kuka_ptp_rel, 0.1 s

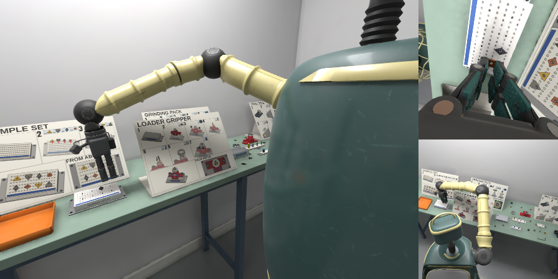R joints 116 0 60 82 122 73 -6, 736 197 966, -3 -8 -100, 96 -27 -1, 12. Torso joints 603. Base. Camera 35 418 1276, 64 -72 -28, -75 -66 -2

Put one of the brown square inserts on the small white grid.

PTP_REL {A1 -0.65, A2 0.58, A3 -0.21, A4 0.11, A5 -0.59, A6 -0.47, A7 -1.14}
GRIP(9.5)
